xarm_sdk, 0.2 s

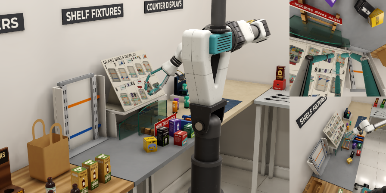R 561 -401 254, 60 24 -76, 0 95 31, 28, tips 0 -21 200, 18 10 200, -18 10 200. Base. Camera -739 1393 837, 57 -77 -27, -80 -59 -1
arm.set_servo_cartesian([561.3, -401.1, 253.5, 158.1, 35.0, 166.9])
arm.set_gripper_position(136)
arm.move_thumb(0.0, -20.5, 199.8)
arm.move_index(17.7, 9.9, 199.8)
arm.move_middle(-17.6, 10.0, 199.8)
base.move(0.0, 0.0, 0.0)

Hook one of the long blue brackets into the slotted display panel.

arm.set_servo_cartesian([510.9, -485.3, 227.3, 170.6, 29.3, 175.1])
arm.set_gripper_position(135)
arm.move_thumb(0.0, -19.6, 199.3)
arm.move_index(17.6, 10.0, 199.4)
arm.move_middle(-17.6, 10.0, 199.4)
base.move(0.1, 0.0, 0.0)
